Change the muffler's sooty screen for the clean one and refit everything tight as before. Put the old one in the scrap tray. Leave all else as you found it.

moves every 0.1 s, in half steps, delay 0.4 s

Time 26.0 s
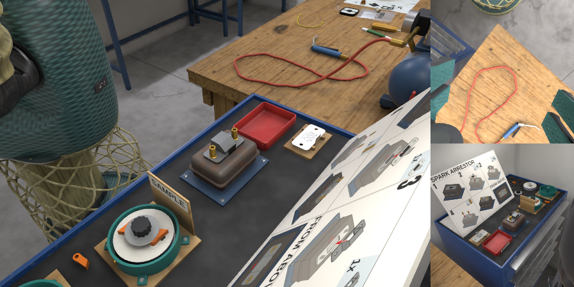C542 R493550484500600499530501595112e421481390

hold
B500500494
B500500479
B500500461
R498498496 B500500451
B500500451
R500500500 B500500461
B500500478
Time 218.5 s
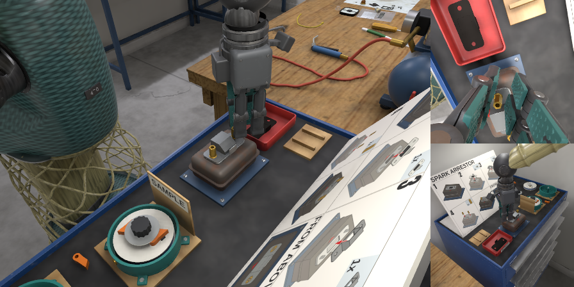C542 R505589364500600500540500408014e397478376

R497500501500482500500e496506485
R509500497502566501500
R516500491502608501500e529472585
R513500487500616500500e531474592
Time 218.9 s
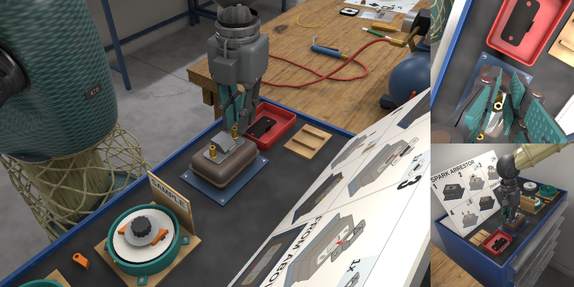C542 R502589367500600500591500459014e392483361

R511500484499618502500e532476595
R507500483499610502500
R502498489497570501500
R498498496497526501500
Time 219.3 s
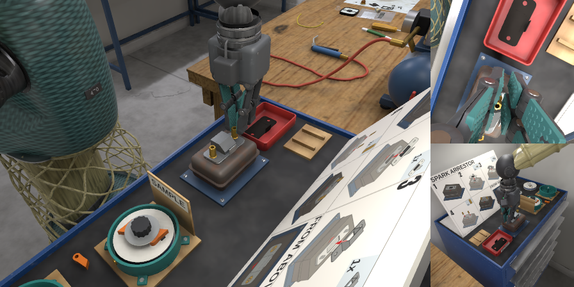C542 R504589366501600501578500438009e394481367

R498498499
hold
R499498502500496500510
R496498509500456500505e486506464
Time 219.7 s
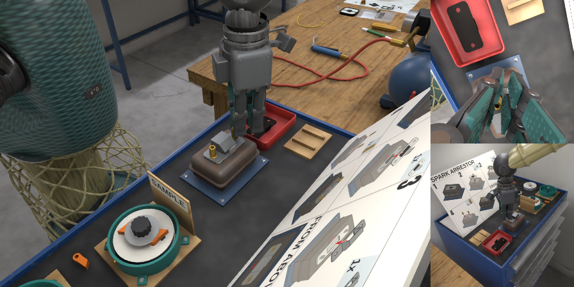C542 R506589363501600500518500402009e399477383

R491498516499412502500e475514430
R487500515499392502500e472520413
R487500515500388500500e471524408
R484500513500388500500e471530408
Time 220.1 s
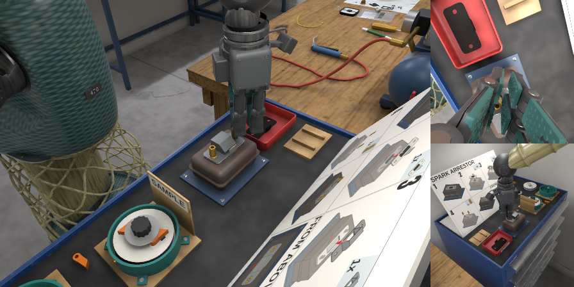C542 R505589364501600500523500403015e398478380

R484502509500404500486e477530421
R497500501500482500500e496506485
R509500497502566501500
R516500491502608501500e527472584
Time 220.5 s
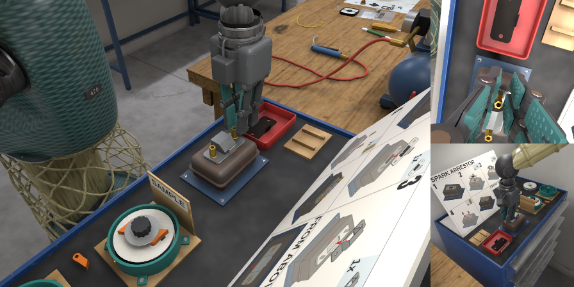C542 R503589367500600500580500440014e393481366

R515500489500616500500e529474592
R511500484500616500500e531476596
R507500483500608500500e530480594
R502500489497570501500e519488564
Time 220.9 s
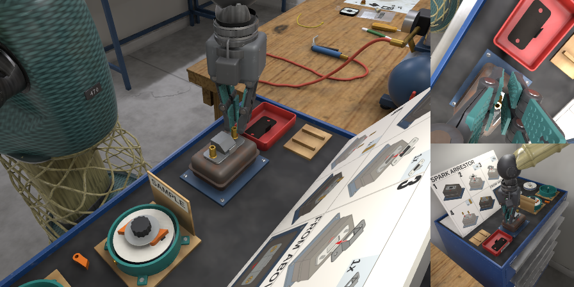C542 R503589367500600500590500455009e392482362

R499500497497520501510
R497500508497460501505
R493500514497414501500e478512436
R489500516500392500500e471518412
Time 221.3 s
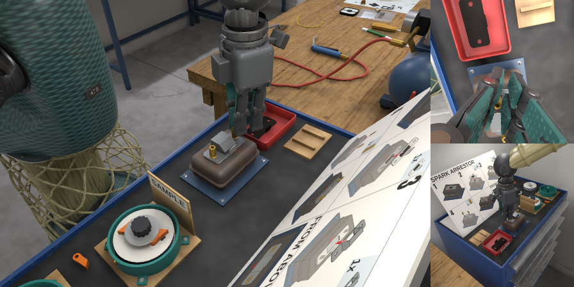C542 R505589364501600502528501404009e398478380

R485500514500388500500e471524408
R484498513500388500500e471530408
R483500510500404500500e477530421
R497500501500482500500e497506483
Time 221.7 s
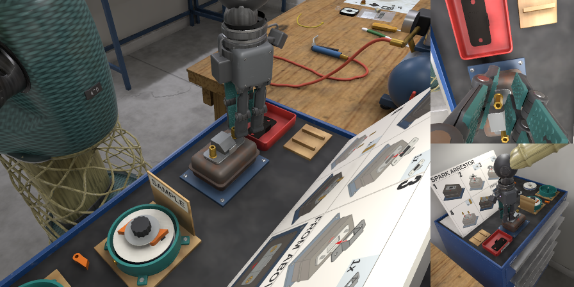C542 R505589365500600500549500413019e396479376

R513500495502568501486
R519500496502606501500e529472585
R516498491500614500500e528474590
R513498487500616500500e529478595
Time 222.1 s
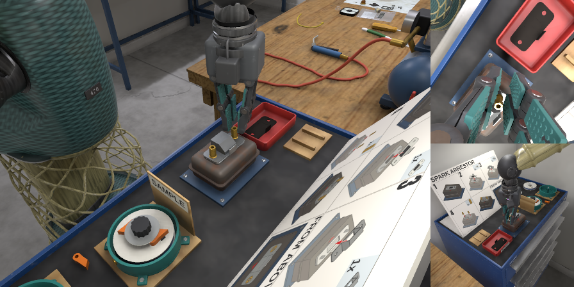C542 R501589367501600500597499476014e391484358

R510498485500606500500e530482591
R506498492498566499500e517488560
R504498498496518499510e505496521
R500498510498458499505
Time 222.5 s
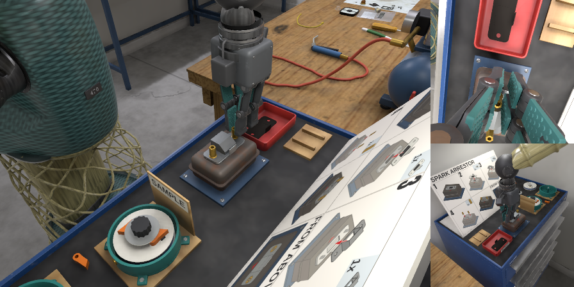C542 R504589365500600501562501422009e395480371

R494500515500410500500
R487500515498390499500e471518412
R485500514498388499500e470524406
R484500513500388500500e471530408
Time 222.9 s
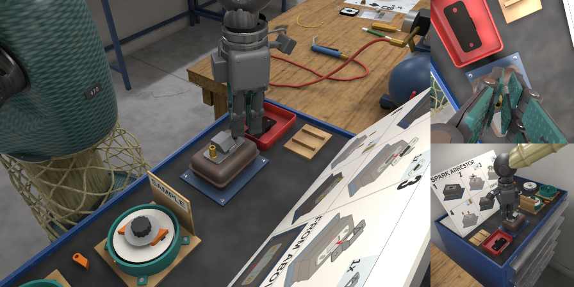C542 R505589363500600500518500402014e399478382

R484502509500404500486e477532421
R497500501500482500500e495508482
R509498497502566501500
R516498491502608501500e529470585
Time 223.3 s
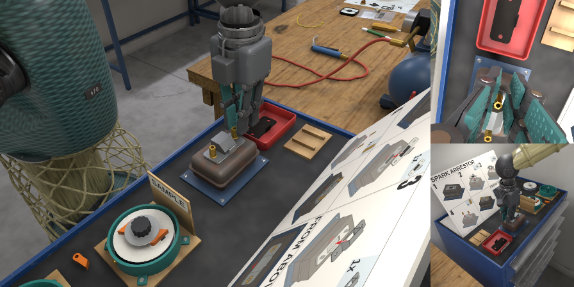C542 R503589366501600500580499441014e393481366

R513498487500616500500e530472594
R511500484499616502500e531476596
R507498483499610502500e530482594
R502498489497570501500
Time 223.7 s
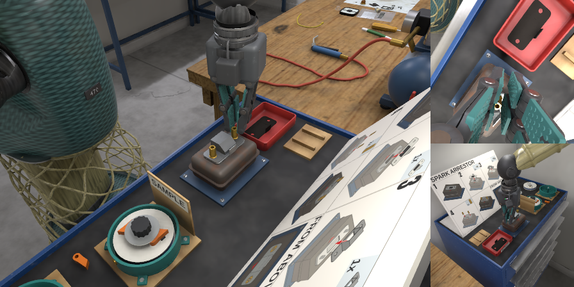C542 R503589367500600501584500446009e394481366

hold
R498498499
hold
R497498501500496500510
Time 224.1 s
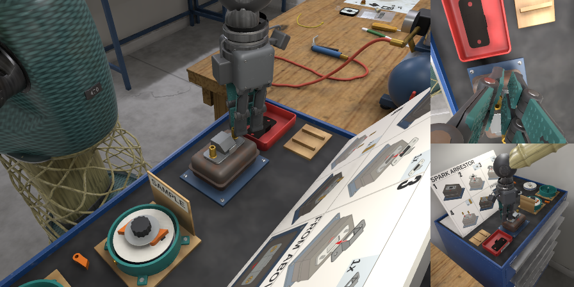C542 R505589364500600501527501404009e398478379

R496498509499456502505
R493498517499412502500e479512432
R489500516500392500500e471520408
R485502514500388500500e470526406
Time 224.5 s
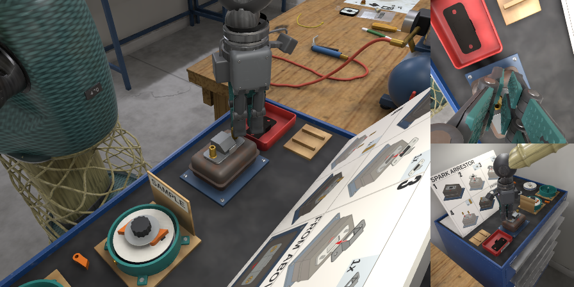C542 R506589363501600500517500401009e399478383

R482500512500388500500e471532408
R484500509500404500486e475530420
R499500502502484501500e495506482
R509500497502568501500
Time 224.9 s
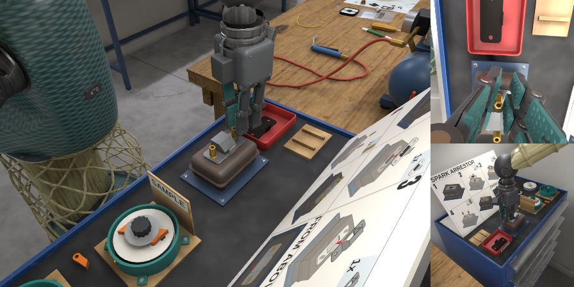C542 R504589366500600500566500425014e395480371

R516500494502606501500e527470584
R515500489500614500500e528474590
R513500485500618500500e529476595
R509500484500610500500e529480592
